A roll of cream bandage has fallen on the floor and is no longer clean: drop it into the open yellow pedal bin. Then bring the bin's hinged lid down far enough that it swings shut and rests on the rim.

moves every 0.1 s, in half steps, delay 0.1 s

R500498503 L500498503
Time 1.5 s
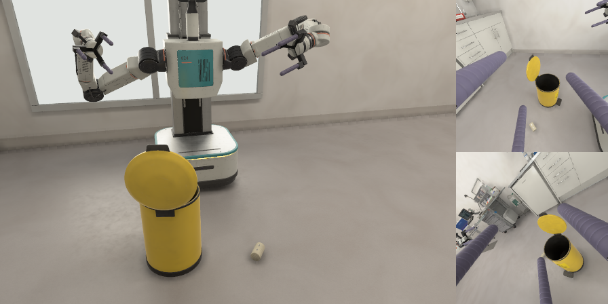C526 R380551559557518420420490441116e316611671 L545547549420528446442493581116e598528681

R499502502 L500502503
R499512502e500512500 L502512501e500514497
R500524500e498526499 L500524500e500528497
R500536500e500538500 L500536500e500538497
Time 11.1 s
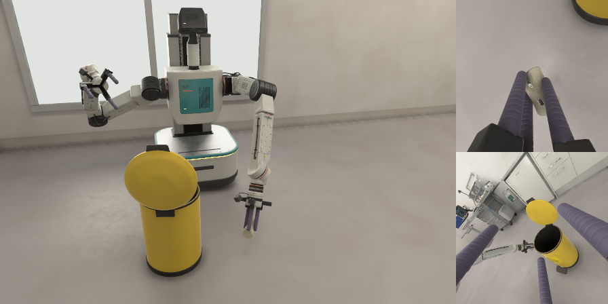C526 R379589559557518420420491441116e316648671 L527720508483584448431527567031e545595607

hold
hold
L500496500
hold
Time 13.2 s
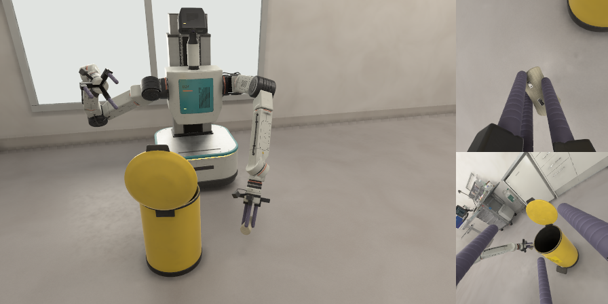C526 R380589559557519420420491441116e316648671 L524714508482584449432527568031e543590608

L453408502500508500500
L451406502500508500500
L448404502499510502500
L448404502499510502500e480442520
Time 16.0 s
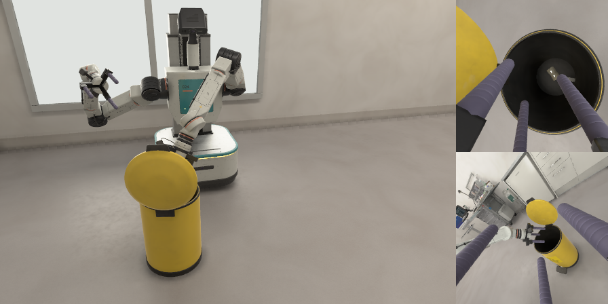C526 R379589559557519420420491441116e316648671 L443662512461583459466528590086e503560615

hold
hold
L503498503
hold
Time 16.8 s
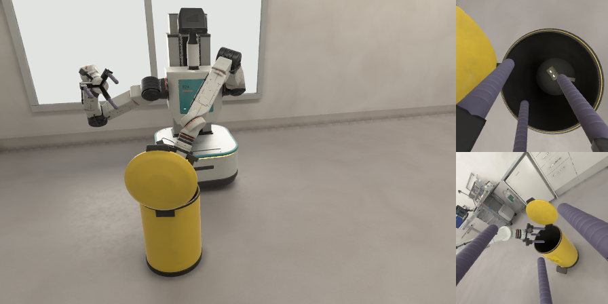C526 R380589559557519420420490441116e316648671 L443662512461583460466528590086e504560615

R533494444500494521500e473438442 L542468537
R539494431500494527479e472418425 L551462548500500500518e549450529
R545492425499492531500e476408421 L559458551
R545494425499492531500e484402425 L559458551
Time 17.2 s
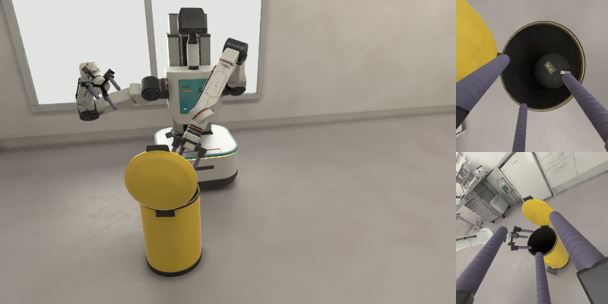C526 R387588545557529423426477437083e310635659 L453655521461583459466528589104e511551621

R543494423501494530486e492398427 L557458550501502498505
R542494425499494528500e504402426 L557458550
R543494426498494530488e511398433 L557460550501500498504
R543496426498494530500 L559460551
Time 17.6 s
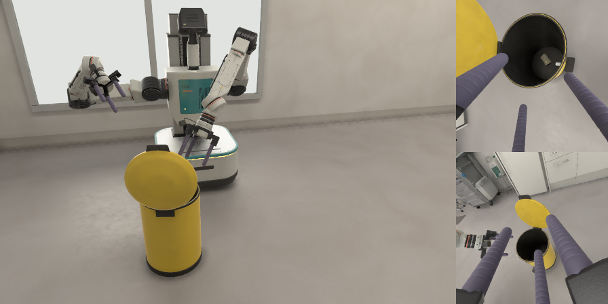C526 R396588528554541426437462432064e309613643 L465646532461583459466529590112e522540631

R543498426498492530500 L560456553
R545502425501492530488e541406429 L560458553
R547500422501492530500e552416423 L560458553
R549502420499492531489e560430419 L563458552502500501503
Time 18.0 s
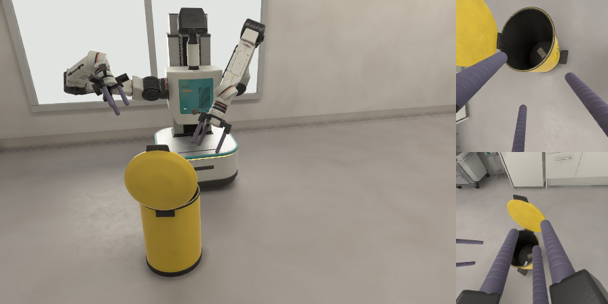C526 R406588512547553430452449429046e315591628 L478637543462583459466529590113e533531643

R549502420498492533500e568434422 L562458551
R551504420498492533491e576438426 L557460550
R553506419498492533500e586448423 L547468541
R556510418498492533493e594458423 L533478529
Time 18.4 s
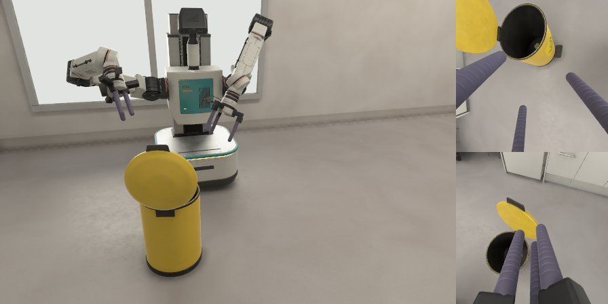C526 R417589494538563433471439426026e330576611 L490628554461582459466528590116e543526658

R557516420498492533500e600468425 L518488516
R556516421499492531496e605474432
R557520425498492530500e609484436
R559524429498494530500e614496440
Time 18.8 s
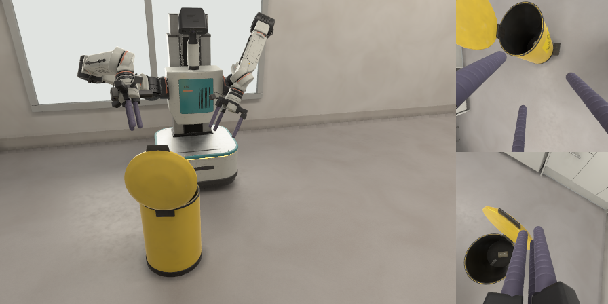C526 R429593476526571435491435425014e351568596 L493627557461583460466528590116e546525663

R558532434499494528500
R556538440498494527500
R545550446497494521500
R530564457498496514500
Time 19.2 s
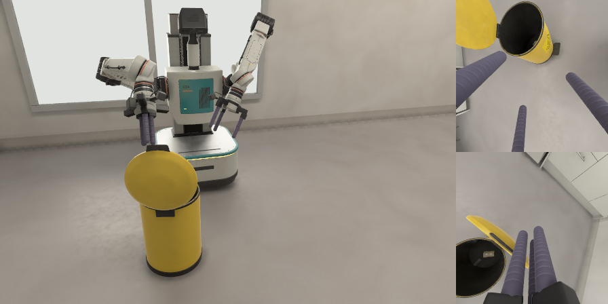C526 R442601462514575436509434425014e376568585 L493627557461583460466528590116e546525663

R515566471
R506550487497500503500
R501526508
R499510534
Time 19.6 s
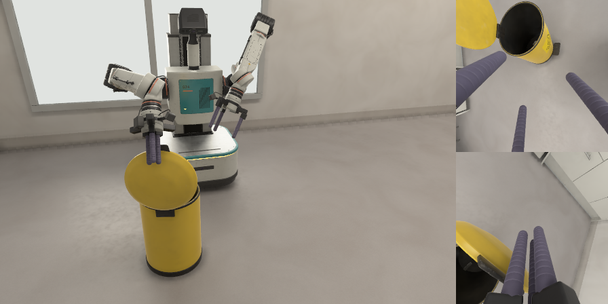C526 R445614456511576435513435426014e385573580 L493627557461583460466528590116e546525663

R498498551
R497496558
R498498562
R499500568
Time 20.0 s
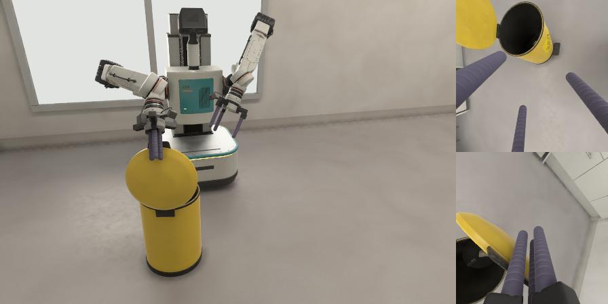C526 R445614467511575435513434426014e375570583 L493627557461583460466528590116e546525663

R499504574
R498510578
R498518581
R498524584
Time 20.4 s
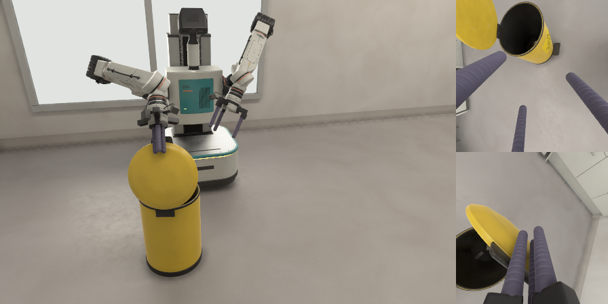C526 R444616484511575435513434426014e364567589 L493627557461583460466528590116e546525663

R500532582
R500540579
R498540570
R498532554
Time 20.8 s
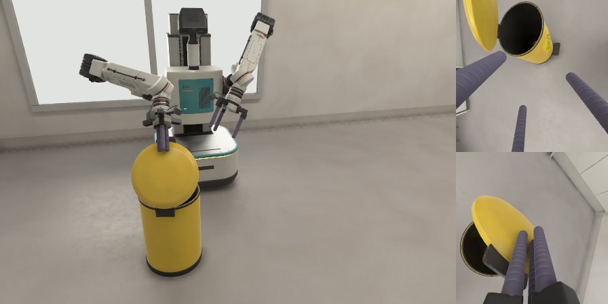C526 R444624501511575435513434426014e355566595 L493627557461583460466528590116e546525663

R501518533
R501506514
hold
hold
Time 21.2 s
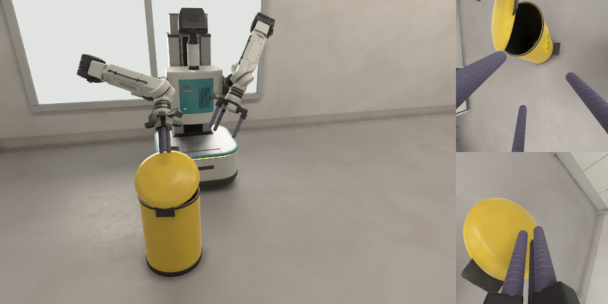C526 R444628507511575435513434426014e352567596 L493627557461583460466528590116e546525663

hold
hold
R500496500
hold
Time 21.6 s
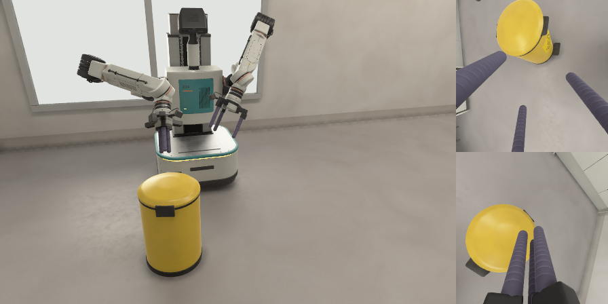C526 R444628507511575435513434426014e352567596 L493627557461583460466528590116e546525663

R500496503
hold
hold
R495486514500500500534
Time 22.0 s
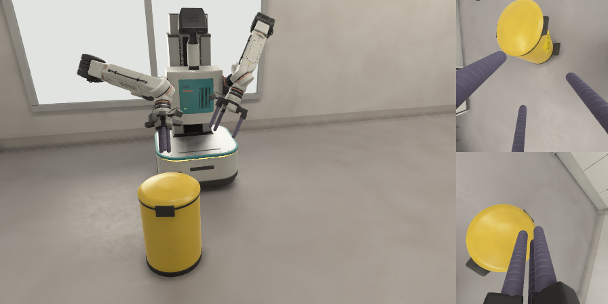C526 R444627507511575435513434426014e352567596 L493627557461583460466528590116e546525663

R491472532500500500540
R485454553500500500540
R482440569500500500540e464488535
R481434576500500500540
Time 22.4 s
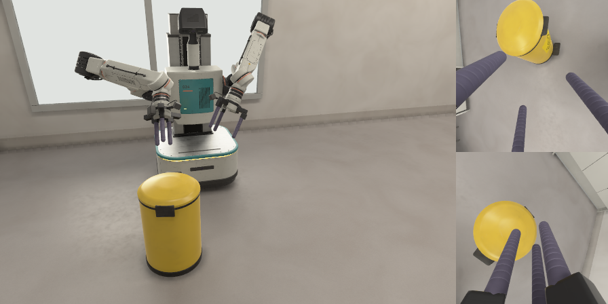C526 R441620515511575435513434426053e348565600 L493627557461583460466528590116e546525663

R481438574500500500540
R484450558502500501540
R489466540502500501519
R494482522
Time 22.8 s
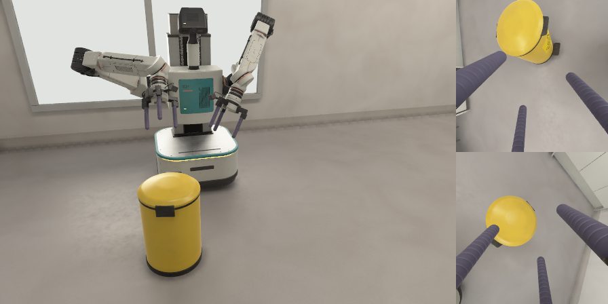C526 R437609529511575435513434426115e340562609 L493627557461583460466528590116e546525663

hold
hold
hold
hold
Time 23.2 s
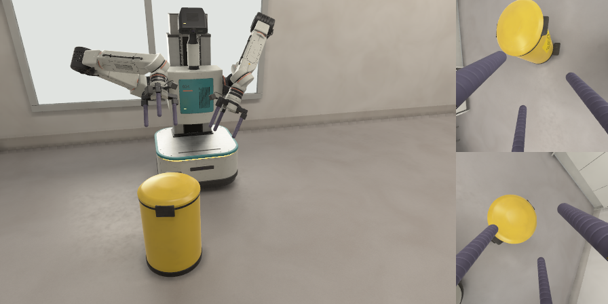C526 R437607531511575435513434426115e339562610 L493627557461583460466528590116e546525663

hold
hold
hold
hold
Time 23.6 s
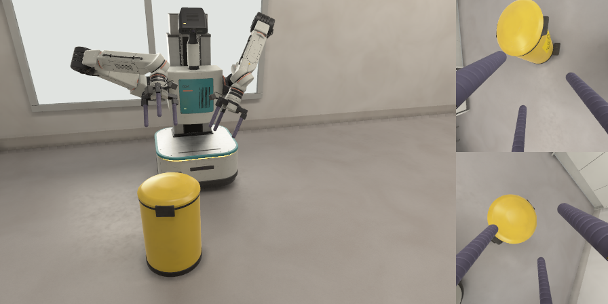C526 R437607531511575435513434426115e339561610 L493627557461583460466528590116e546525663

hold
hold
hold
hold
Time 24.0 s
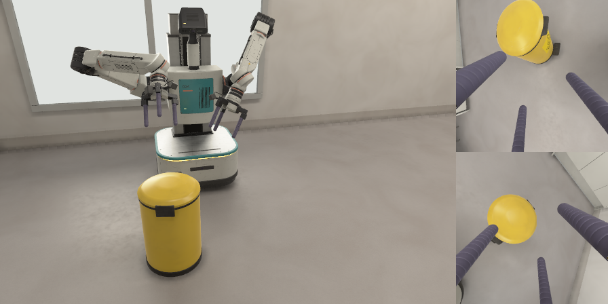C526 R437607531511575435513434426115e339561610 L493627557461583460466528590116e546525663

done
